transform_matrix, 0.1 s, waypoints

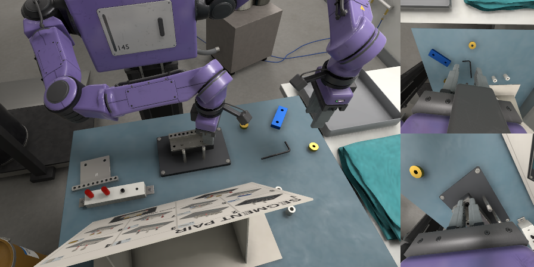R 429 136 959, -1 0 -100, 89 -45 0, 14. L 481 398 1041, 0 0 -100, 98 -19 0, 38. Base. Camera 817 40 1537, -57 10 -81, 21 98 -2
right matrix: 0.454 0.891 -0.005 0.429 0.891 -0.454 0.000 0.136 -0.002 -0.005 -1.000 0.959; gripper: 0.014
left matrix: 0.193 0.981 0.000 0.481 0.981 -0.193 0.003 0.398 0.003 0.000 -1.000 1.041; gripper: 0.038
base: 0.000 0.000 0.000

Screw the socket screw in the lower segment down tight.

right matrix: 0.282 0.959 -0.005 0.429 0.959 -0.282 -0.001 0.137 -0.003 -0.005 -1.000 0.958; gripper: 0.000
left matrix: 0.193 0.981 0.000 0.481 0.981 -0.193 0.003 0.397 0.003 0.000 -1.000 1.040
